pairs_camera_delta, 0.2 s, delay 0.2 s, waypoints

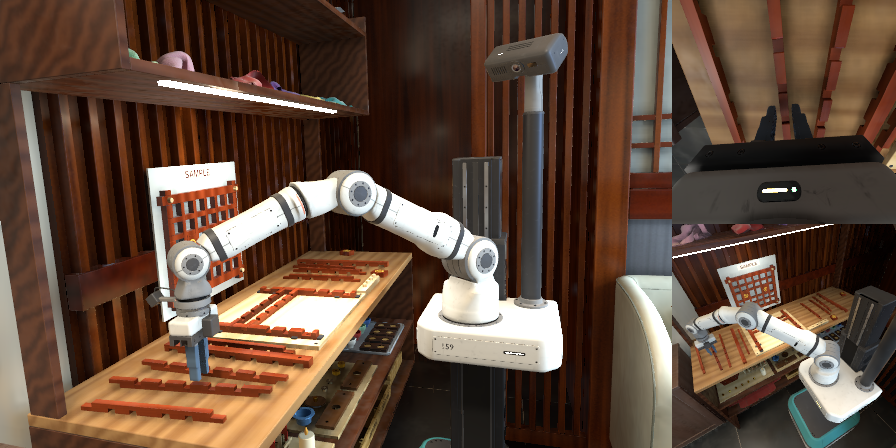R -271 291 964, 5 99 16, 22 -16 96, 22. Base. Camera 455, -5 -99 -15

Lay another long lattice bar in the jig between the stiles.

position x=+1 y=+28 z=+4 rotation rx=+0.0 ry=-0.5 rz=-0.1 | base forward=+0 left=+0 turn_left=+0.0
